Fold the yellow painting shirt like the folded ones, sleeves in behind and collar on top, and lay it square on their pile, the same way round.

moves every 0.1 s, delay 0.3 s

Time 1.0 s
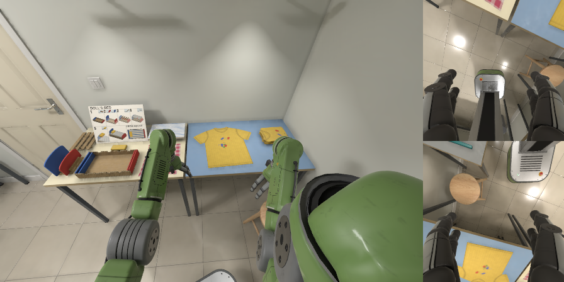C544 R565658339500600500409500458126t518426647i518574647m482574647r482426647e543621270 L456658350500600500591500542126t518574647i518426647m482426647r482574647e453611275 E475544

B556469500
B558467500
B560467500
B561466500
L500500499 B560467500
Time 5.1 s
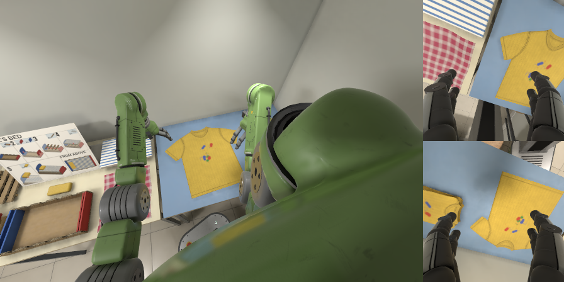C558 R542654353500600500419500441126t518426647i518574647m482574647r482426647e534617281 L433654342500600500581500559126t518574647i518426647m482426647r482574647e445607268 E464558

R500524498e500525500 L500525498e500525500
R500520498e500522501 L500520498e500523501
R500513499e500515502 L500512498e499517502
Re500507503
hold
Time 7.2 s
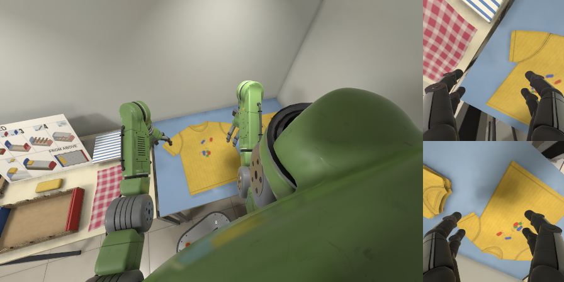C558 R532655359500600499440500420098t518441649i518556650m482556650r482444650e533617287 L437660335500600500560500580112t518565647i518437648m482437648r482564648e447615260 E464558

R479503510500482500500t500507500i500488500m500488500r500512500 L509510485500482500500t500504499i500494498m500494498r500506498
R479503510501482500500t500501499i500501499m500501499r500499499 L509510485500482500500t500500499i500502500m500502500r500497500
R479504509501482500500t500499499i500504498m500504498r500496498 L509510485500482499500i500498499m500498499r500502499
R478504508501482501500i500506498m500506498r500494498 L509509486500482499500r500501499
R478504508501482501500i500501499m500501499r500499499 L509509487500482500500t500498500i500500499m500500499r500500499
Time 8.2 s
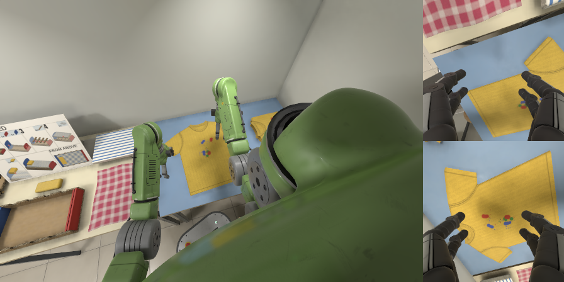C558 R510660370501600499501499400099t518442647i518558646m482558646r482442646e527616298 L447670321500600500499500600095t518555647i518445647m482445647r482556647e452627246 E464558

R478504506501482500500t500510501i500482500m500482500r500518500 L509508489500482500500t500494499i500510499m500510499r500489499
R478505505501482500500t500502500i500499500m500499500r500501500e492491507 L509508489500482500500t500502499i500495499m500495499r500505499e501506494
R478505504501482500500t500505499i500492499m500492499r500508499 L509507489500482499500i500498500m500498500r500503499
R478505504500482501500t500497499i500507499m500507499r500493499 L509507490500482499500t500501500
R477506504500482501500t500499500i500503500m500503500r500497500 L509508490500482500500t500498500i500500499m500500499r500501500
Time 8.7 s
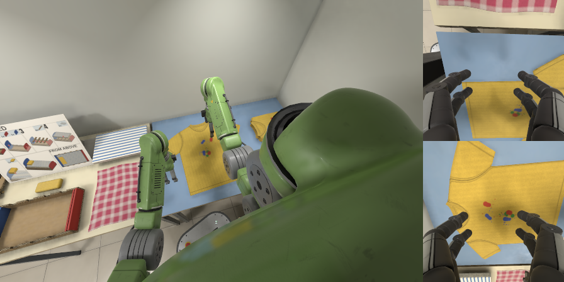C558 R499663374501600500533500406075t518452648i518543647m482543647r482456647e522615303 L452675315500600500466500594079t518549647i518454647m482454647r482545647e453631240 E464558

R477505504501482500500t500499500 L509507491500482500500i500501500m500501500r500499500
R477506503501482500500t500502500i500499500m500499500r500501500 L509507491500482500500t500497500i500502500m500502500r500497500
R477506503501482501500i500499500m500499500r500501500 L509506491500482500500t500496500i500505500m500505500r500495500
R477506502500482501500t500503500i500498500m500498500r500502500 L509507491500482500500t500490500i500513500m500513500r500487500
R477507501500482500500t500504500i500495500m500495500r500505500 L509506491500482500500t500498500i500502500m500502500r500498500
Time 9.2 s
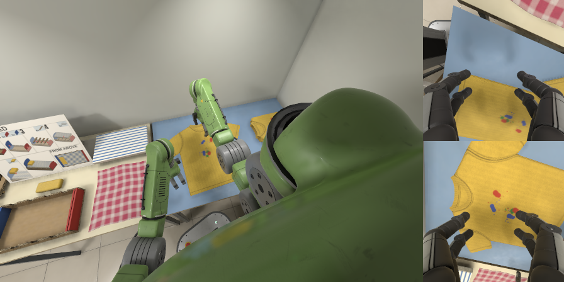C558 R487667377501600500562499422081t518451647i518548647m482548647r482452647e517613307 L457679311500600500438500578081t518549646i518451647m482451647r482549647e454635236 E464558

R478506502501482500500t500511499i500485499m500485499r500515499 L509506492500482500500t500494500i500511499m500511499r500488499
R477506501501482501500t500502500i500498500m500498500r500502500 L509506493500482500500t500502500i500497500m500497500r500503500
R477507501500482501500t500506499i500491499m500491499r500509499 L509506493500482500500t500499500i500498500m500498500r500502500
R476507501500482500500t500498500i500504500m500504500r500496500 L509505493500482499500t500501500
R477507500501482500500t500501500i500502500m500502500r500499500 L509505493500482499500i500501500m500501500r500499500
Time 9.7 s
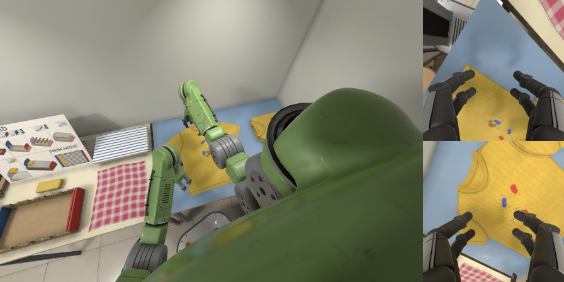C558 R475671378501600500584499446063t518460646i518538646m482538646r482462646e511612311 L462683307500600500416500554063t518541647i518462646m482462646r482538646e455638232 E464558

R476507499501482501500 L509505494500482500500t500496500i500507500m500507500r500493500
R476508499500482501500i500499500m500499500r500501500 L509506494500482500500t500498500i500502500m500502500r500498500
R477507499500482500500t500504500i500493500m500493500r500507500 L509505495501482500500t500494499i500507499m500507499r500493499
R477507499501483500500t500502500i500498500m500498500r500502500 L509504495500483500500t500488498i500516497m500516497r500484497
R477508498501483501500t500505500i500493499m500493499r500507499 L508504496500483500500t500499500i500502500m500502500r500498500
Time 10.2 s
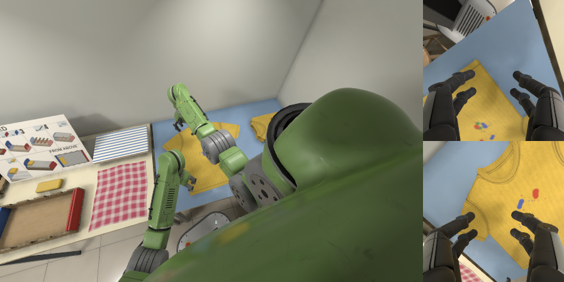C558 R463675379500600500597500476064t518460646i518540646m482540646r482461646e504610315 L467686304500600500403500523062t518540647i518462647m482462647r482538647e456640229 E464558

R478508498500484501500t500511498i500485497m500485497r500515497 L508503497500484500500t500501501
R481507498500485500500t500501500i500498500m500498500r500502500 L508503497500485500500
R482505497501486500500t500499501 L507503497500486500500t500498501i500499501m500499501r500501501
R484505497501488501500 L506503497500488499500t500498500
R486504497500490501500t500502501i500501501m500501501r500499501 L505502497500490499500t500498500i500503500m500503500r500497500
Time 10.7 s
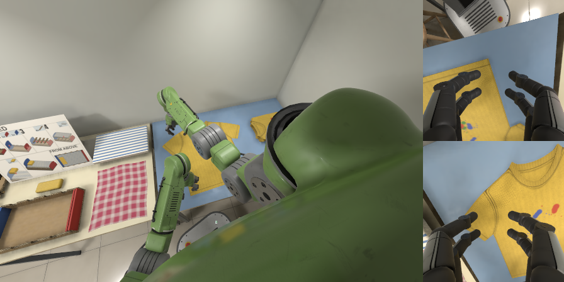C558 R451680379501600500600499507042t518469645i518528645m482528645r482473645e496607318 L471688303500600500400500493053t518535646i518467646m482467646r482533646e457641228 E464558

R488504498500491501500t500504499i500494499m500494499r500506499 L504501497500491500500t500496499i500505499m500505499r500495499
R490503498500493500500t500502500i500498500m500498500r500502500 L504501498501493500500t500491498i500512497m500512497r500488497
R494502498500495500500t500505499i500494499m500494499r500506499 L503501499501495500500t500499500i500502500m500502500r500498500
R497500498t500501501i500501501m500501501r500499501 Lt500492499i500511498m500511498r500489498
L501499499500499500500t500502501i500496501m500496501r500504501
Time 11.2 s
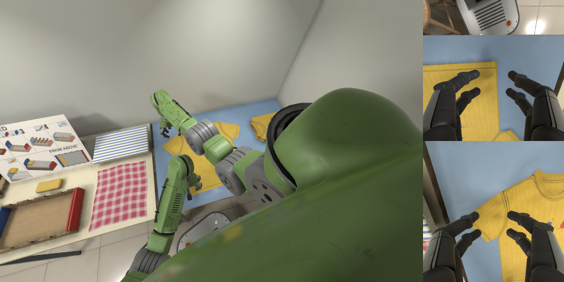C558 R443683378500600500596500527045t518469646i518530646m482530646r482471646e491605320 L474690302500600500404500473045t518531646i518470646m482470646r482530646e457642228 E464558

R500499499t500499500 Lr500505501
Rr500499500
Li500497501m500497501
Lt500501500
hold
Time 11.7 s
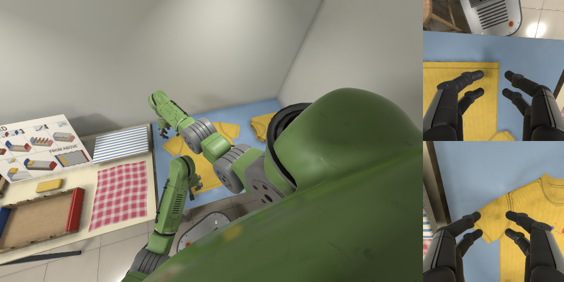C558 R442684378500600500595500530044t518470647i518530647m482530647r482471647e491605320 L474690302500600500405500470041t518529646i518472646m482472646r482528646e457642228 E464558

R501499498
R501498497 L500499498
hold
hold
hold
R500502498t500502500i500497500m500497500r500503500 L501501499t500497500i500503500m500503500r500498500
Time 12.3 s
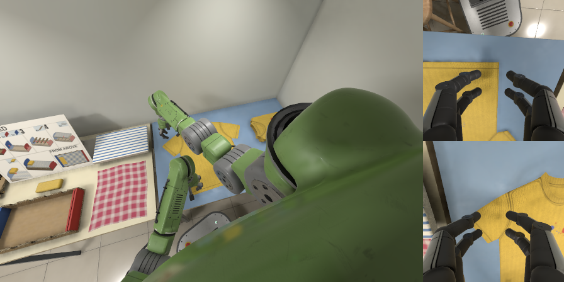C558 R442683377500600500596500530044t518470646i518530647m482530647r482470647e491605320 L474690301500600500405500470044t518530646i518470647m482470647r482530646e457642227 E464558

R500505497501499500500t500506499i500491498m500491498r500509498 L502503500t500496499i500506499m500506499r500495499
R500509497t500502500i500497500m500497500r500502500 L503505501t500488497i500518495m500518495r500483496
R499512496t500506499i500490498m500490498r500509498 L504506501t500498500i500504499m500504499r500497500
R499513496t500499501i500502501m500502501r500497501 L504507501t500503501i500495501m500495501r500504501
R499513497r500497501 L504508501
R500513497i500505501m500505501 L503508500500499500500r500504501
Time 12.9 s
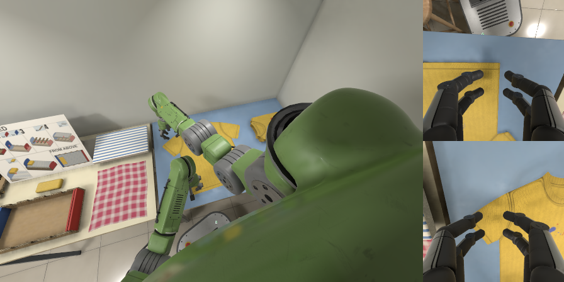C558 R442686377500600500595500530035t518474646i518525646m482525646r482475646e491607320 L475691302500600500405500470025t518522645i518481644m482481644r482520644e457642228 E464558

R500514497 L502508500
R500513498 L501508500
R500512498 L501508499
R501510498 L501506499
R501507498 L500504499
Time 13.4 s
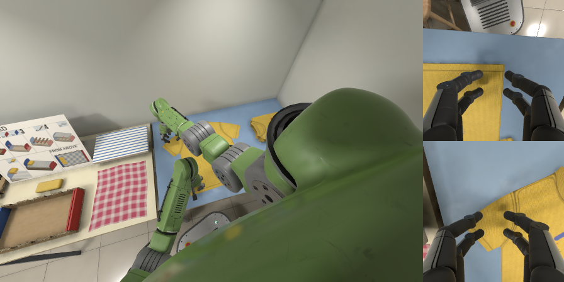C558 R441694376500600500595500530037t518474647i518526647m482526647r482474647e490608320 L477696303500600500405500469038t518527646i518473646m482473646r482527646e458642228 E464558

R500503499 L500502499
L500501499
hold
hold
R501500499 L500500499
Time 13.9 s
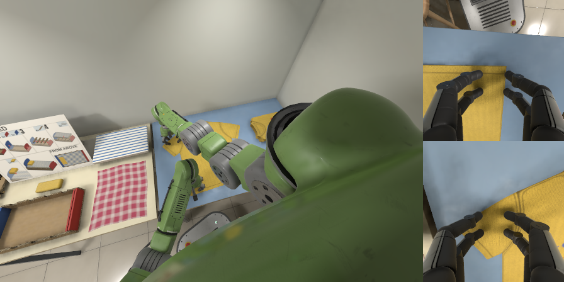C558 R441698376500600500595500530037t518474647i518527647m482527647r482473647e489608321 L477698303500600500405500469038t518527646i518473646m482473646r482527646e458642228 E464558

R501501499 L500501499
R501502499 L500502499
L500502499
hold
hold
hold
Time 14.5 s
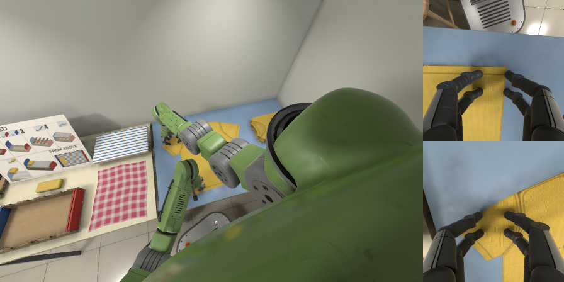C558 R441699376500600500595500530037t518474647i518527647m482527647r482473647e489608321 L477699303500600500405500469038t518527646i518473646m482473646r482527646e458643228 E464558

R501501498 L501501499
R501502499 L502503500
R501502499 Li500500501
Lm500499501
Rr500499500
Ri500501500m500501500 Li500498501
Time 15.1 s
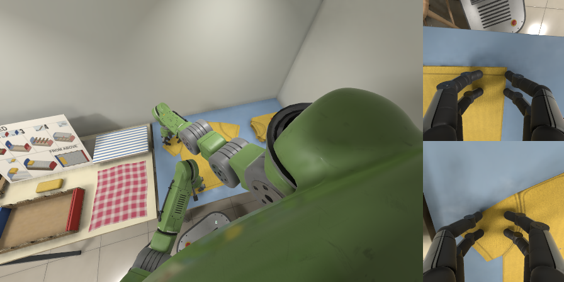C558 R441700376500600500595500530037t518474647i518527647m482527647r482474647e488608322 L477700303500600500405500469037t518527646i518474646m482474646r482527646e458643229 E464558

L500502499i500497501m500498501
L500503499
R502503498 Li500496501
L500504499m500497501
Li500495502
hold
Rr500499501 Lm500496501
Rr500498501 Li500494502
Lm500495502
Rt500501499r500499500 Lt500499500i500497501m500499501r500498500
Ri500499500m500499500r500501500 L500503499t500495499i500507499m500507499r500492498
R501502499t500502500i500498500m500498500r500502500 L500502499t500488497i500517495m500517495r500482495
Rt500505499i500493498m500493498r500507498 Lt500480493i500529489m500529489r500472489
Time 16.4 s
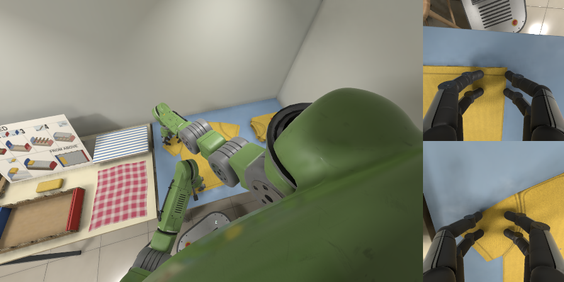C558 R441700376500600501595500530037t518474647i518527646m482527646r482473646e488608322 L477700304501600501405501469036t518527646i518475646m482474646r482527646e458643229 E464558

Rt500515495i500479493m500479493r500521493 Lt500482494i500525490m500525490r500476490
R502501498t500523491i500468486m500468486r500532486 Lt500492498i500510497m500511497r500490497
Rt500516494i500477491m500478491r500522491 L500499499t500497501i500503501m500505500r500495500
Rt500505500i500494499m500493499r500507499 Lt500499501i500501501m500502501r500498501
Rt500501502i500499502m500498502r500502502 Lt500500501i500499502m500500501r500499501
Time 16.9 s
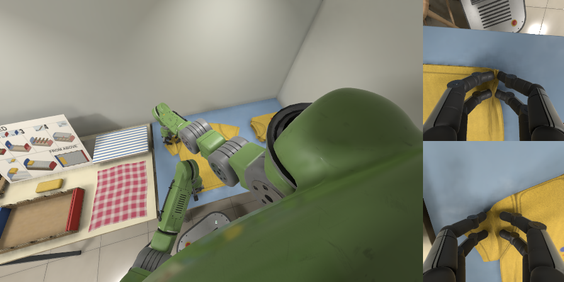C558 R441700376500600500595500530002t518490641i518507640m482508640r482492640e488608322 L477700303500600500405500469003t518512643i518493641m482491642r482509642e458643228 E464558

Rt500500502i500501502m500499502r500501502 Lr500500501
Rt500497501i500503502m500503501r500497501 Lt500502501i500496502m500497501r500502501
Rt500492502i500509503m500509503r500491503 Lt500506502i500490503m500492502r500507502
Rt500489502i500513503m500513503r500487503 Lt500509501i500487502m500488502r500511502
Ri500512503m500512503r500489503 Lt500507501i500487502m500489502r500510502
Ri500510502m500510502r500490502 Li500489502m500490502r500506501
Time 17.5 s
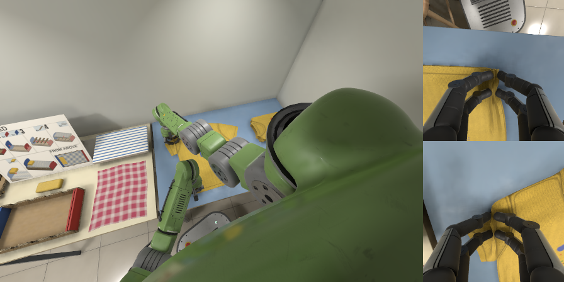C558 R441700376500600500595500530005t518488644i518509643m482510643r482490643e489608322 L477700303500600500405500469007t518514645i518491644m482489644r482512645e458643228 E464558

Rt500500501i500505502m500506502r500494502 Lt500500501m500494502r500501500
R501501498i500501501m500501501r500499501 Lt500499500i500497501m500498501r500498499
Rt500506498i500490497m500491497r500509497 Lt500494498i500507498m500507498r500491497
Rt500512496i500481494m500482494r500518494 Lt500490496i500514496m500514496r500485495
Rt500513495i500481493m500481493r500519493 Lt500488496i500518494m500518494r500482494
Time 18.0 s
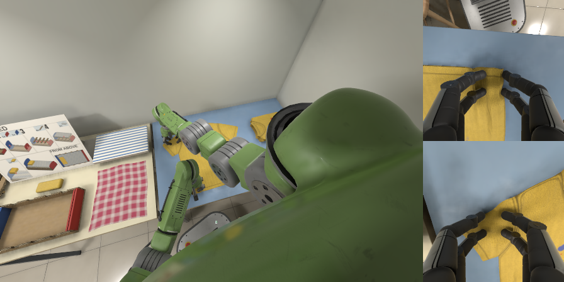C558 R441700376500600501595500530027t518479647i518522647m482522646r482479646e489608322 L477700303500600501405500469027t518522647i518479646m482479646r482522647e458643229 E464558

Rt500508497i500488496m500488496r500512496 Lt500487496i500519493m500519493r500482493
Rt500503499i500496499m500494499r500506499 Lt500492498i500511497m500512496r500488496
Rt500501500i500499500m500498500r500502500 Lt500495499i500507499m500508498r500492498
Rt500497502i500506503m500504502r500496502 Lt500497500i500504500m500505499r500495499
Rt500495503i500510504m500508503r500492503 Lt500497499i500503499m500504499r500496499
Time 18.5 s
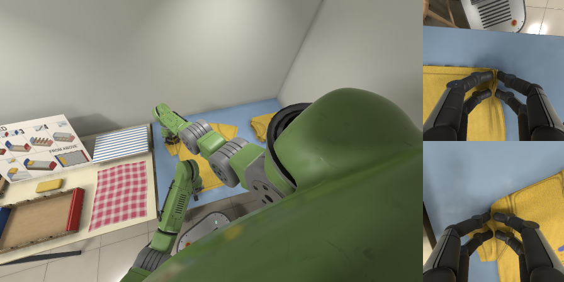C558 R441700376500600500595500530002t518489643i518507642m482509643r482492643e489608321 L477700303500600500405500469003t518511644i518492643m482491643r482509643e458643228 E464558

Rt500495503i500510504m500509504r500491504 L500500499t500499500i500499501m500500501r500500501
Rt500499501i500501501m500501501r500499501 Lt500503502i500493504m500495503r500506503
Rt500509497i500488496m500488496r500512496 Li500492504m500494503r500506503
Rt500516493i500478490m500478490r500521490 Lt500503501i500492503m500494502r500505502
Ri500481491 Lt500501500i500493502m500495502r500502500
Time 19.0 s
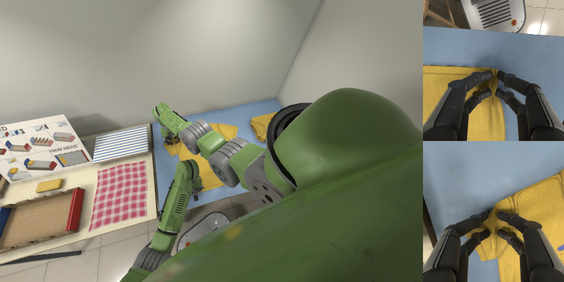C558 R441700376500600501595500530015t518484647i518515646m482515646r482486646e489608322 L477700303500600500405500469007t518513646i518490645m482489645r482512646e458643229 E464558

Rt500507497i500489496m500489496r500511496 Lt500499500i500493502m500495502r500499500
Ri500488495m500488495r500512495 Lt500496499i500502500m500502500r500494498
Rt500508497r500513495 Lt500491497i500511496m500511496r500486495
Rt500508497i500489495m500488495r500512495 Lt500487494i500519492m500519492r500480491
Rt500507497i500490496m500490496r500510496 Lm500516493r500485493
Rt500506498i500492497m500491497r500509497 Lt500493497i500510496m500510496r500490496
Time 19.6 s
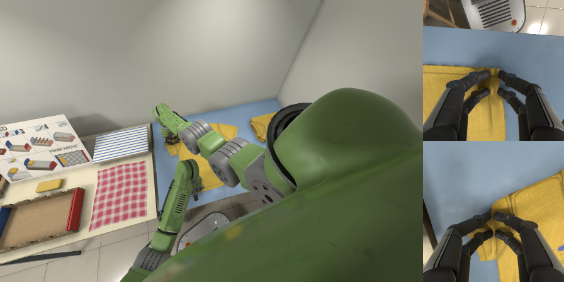C558 R441700376500600500595500530001t518490645i518507644m482508644r482492644e489608322 L477700303500600500405500469010t518513646i518487646m482487646r482513646e458643229 E464558

Rt500510495i500485493m500485493r500515493 Lt500489495i500516493m500516493r500484493
Rt500514493i500481490m500480490r500520490 Lt500487494i500519491m500519491r500481491
Rt500521489i500472483m500471483r500529483 Lt500480489i500528484m500528484r500472483
Rt500522487i500470480m500469480r500531480 Lt500477487i500532480m500532480r500468479
Rt500523487i500469480m500468480r500532480 Lt500476487r500467479
Lm500532479
Li500532480
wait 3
R502498499 L499500499
R503497500 L499499499500501500500
R505494500500501500500 L499497499500502500500
R506491501500503500500r500532479 L499495499500502500500
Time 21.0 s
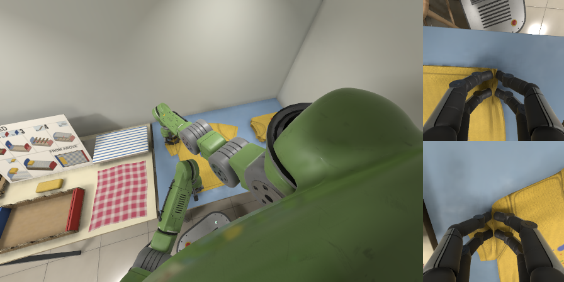C558 R441700376500600500595500530000t519491645i518507644m482508644r482492645e489608322 L477700303500600500405500469002t519510645i518492645m482491645r482509645e458643228 E464558

R508489502500504500500 L498493499500503500500
R509486503500504500500 L498491498500504500500
R511483503500504500500 L498489498500505500500
R512481504500505500500 L497488499500505500500i500533479
R514480504500506500500 L497487499500506500500
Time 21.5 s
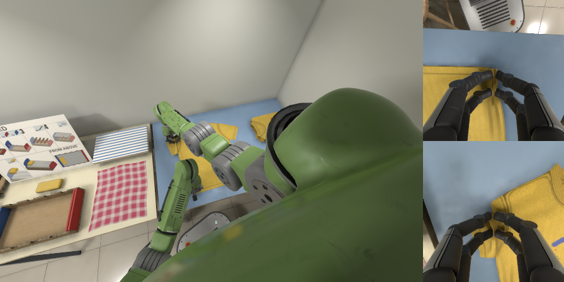C558 R444696377500600500596500526000t519491645i518507644m482508645r482492645e492610320 L477698303500600500404500473002t519509645i518492645m482491645r482509645e458642228 E464558

R515479505500506500500 L496486499500506500500
R516478505500506499500 L496485500500507500500
R516476506500507500500 L494485500500507501500
R517476506500507501500 L494484500500507502500
R518477505499507502500 L494483501500507502500
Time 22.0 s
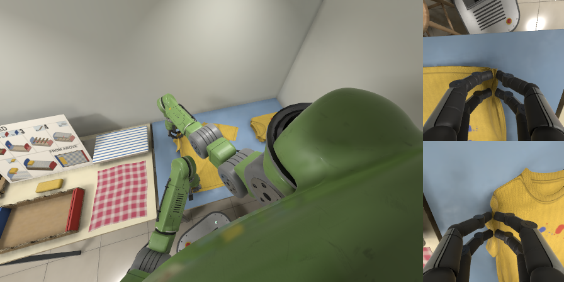C558 R451687380500600501599500517000t518491645i518507644m482508645r482492645e498610318 L475691303501600500402501483002t519509645i518492645m482491645r482509645e457641229 E464558

R518476504499507502500 L493483501500507503500
R518476504499507503500 L492483501499507504500
R517477504500507503500e512493499 L492483501499507504500e501497506
R517477504500507503500 L492482502500507503500
R517478503500506503500 L492482503500506503500
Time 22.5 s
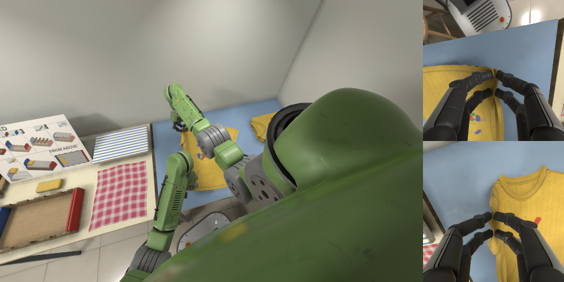C558 R460674383496600500600504504000t518491645i518507644m482508644r482492645e504609317 L471683303497600500400497495002t519509645i518492645m482491645r482509645e457639230 E464558

R517477503500506503500 L491482503500506504500
R516478502500507503500 L490481503500507504500
R516478501500507503500 L490481503500507504500
R515478500500506503500 L489481504501506504500
R515478501500506503500 L489481504501506503500
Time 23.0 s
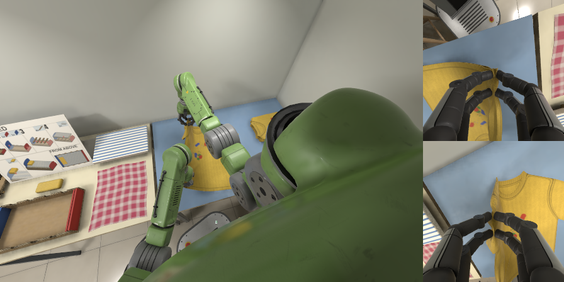C558 R469663386490600501599510492000t518491645i518507644m482508644r482492645e511606316 L467674305491600501401491507002t519510645i518492645m482491645r482509645e458635233 E464558

R513479501500506503500 L489480504501507503500
R512480500501506503500 L490480504500507504500
R510480499501506502500 L491480504501506504500
R510479500501506503500 L492479504501506504500
R508479500500506503500 L492479503501506504500
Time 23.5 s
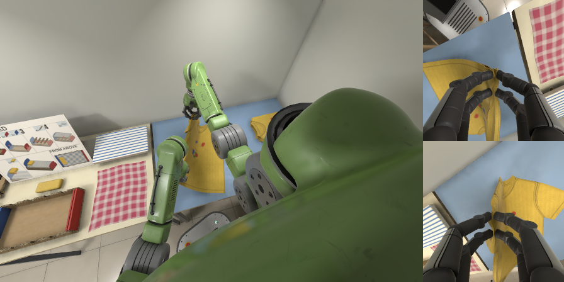C558 R476652387484599503597516481000t518491645i518507644m482508644r482492645e515605314 L461664308485599503403485519002t519510645i518492645m482492645r482509645e457629236 E464558

R507479499500506503500 L492479504501506503500
R507479499501506503500 L491480504501506503500
R506479499501506503500 L490480504501506503500
R505479499501506503500 L490480504501506504500
R505479499501506503500 L490480504502506504500
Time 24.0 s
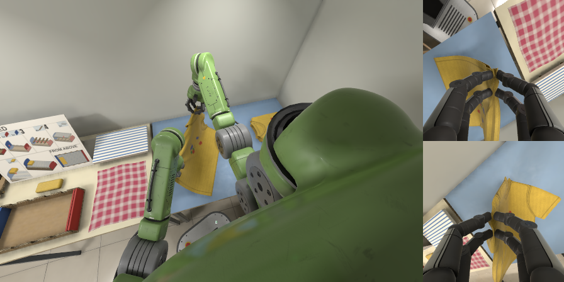C558 R480641387479598506593522471000t518491645i518507644m482508644r482492645e518602313 L456653311480598506407479529002t519510645i518492644m482492645r482509645e457622237 E464558

R504479498501506503500 L490479504502505503500
R503480497501505503500 L490479504502505503500
R503479497502505503500 L490479504501505503500
R503479498502505503500 L489480503501506503500
R502479497501505503500 L489480503502505503500
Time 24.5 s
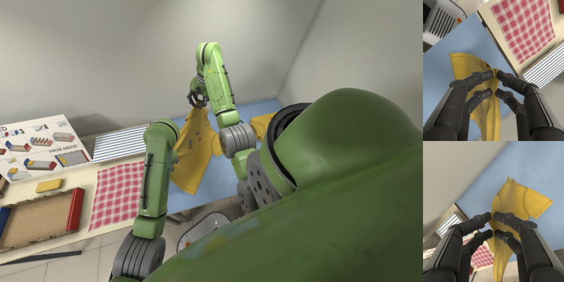C558 R483631387475596511588527462000t518491645i518507644m482508644r482492645e520600312 L451643314475596511411473538001t519510645i518492644m482492645r482509645e457616239 E464558

R501480497501505503500 L489480503502505504500
R500479497501505503500 L488479504502505504500
R500479497502505502500 L488479503502505503500
R499479496502505502500e500499501 L488479503502505503500
R499480496502504503500e499501503 L489480503502505503500
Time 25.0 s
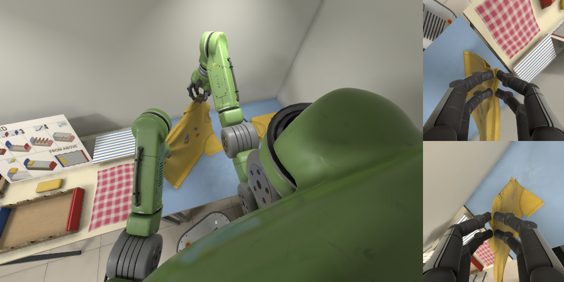C558 R484621387471594516583533455000t518491645i518507644m482508644r482492645e521597312 L445632317471594516417467545001t520510645i518492644m482492645r482509645e456611240 E464558

R498479496502504503500e499501505 L489480503502504503500
R498479496502504503500e499498503 L488479503502504503500
R497479496502504503500e499495501 L488479502502504503500e498496503
R497479496502504503500e499497500 L488479502502504503500e497493504
R497480496502504503500 L488480501502504503500
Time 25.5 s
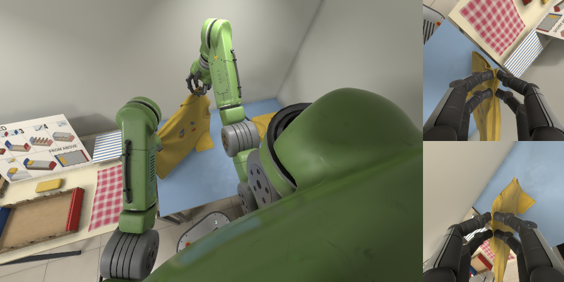C558 R483609386468592522577539449000t518491645i518507644m482508644r482492645e521596312 L439621319468592521423461550001t520510645i518492644m482492644r482509645e455606242 E464558

R497479496502504502500 L488480501502504503500
R496480496502503502500 L489481501502503503500
R496481496501503502500 L490482501502503503500
R497483496501503503500 L491483501502503502500e498498507
R497484496502502503500 L492485500502502502500e498499507
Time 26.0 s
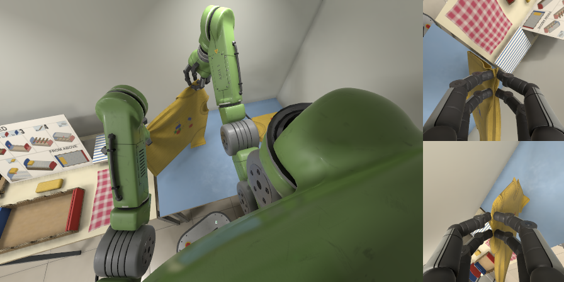C558 R482600385465590527571544446000t518491645i518507644m482508644r482492645e520594312 L433611321465590527429456554001t520510645i518492644m482492644r482509645e454602244 E464558

R496487497502501502500 L493486500502502502500e498498506
R496487497502501501500 L494487499e498497505
R497490497501501501500 L496490499501501501500e499498504
R498491497501501501500 L496492499e499498503
R499494498 L498495499501500501500e499499502
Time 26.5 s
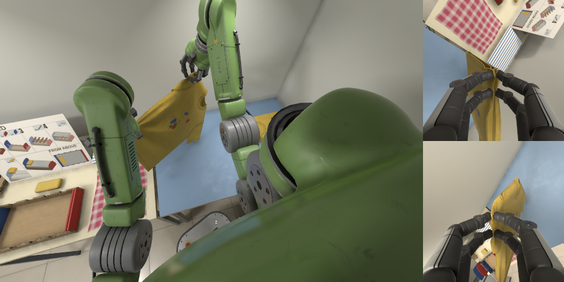C558 R480591384462587531568549444000t518491645i518507644m482508644r482492645e520590313 L428603322463587531433452556001t520510645i518492644m482492644r482509645e453600246 E464558

R499496498 L498496498501500501500e500499501
Le500500500
hold
hold
hold
